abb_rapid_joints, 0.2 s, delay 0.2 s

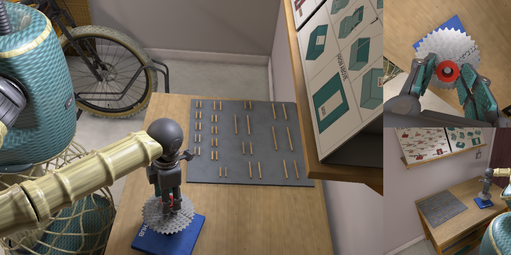R joints 127 66 59 120 104 86 -160, 610 -341 173, 0 0 -100, 50 -86 0, 49. Torso joints 612. Camera 766 -997 1044, -10 73 -67, 99 15 1
MoveAbsJ [127.0,65.9,59.1,120.1,104.2,86.0,-160.4], vmax, fine, tool0;
g_MoveTo 49.2;
Set_torso [611.6];

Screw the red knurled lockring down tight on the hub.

MoveAbsJ [127.0,65.8,59.2,120.0,104.2,86.0,-163.4], vmax, fine, tool0;
g_MoveTo 31.3;
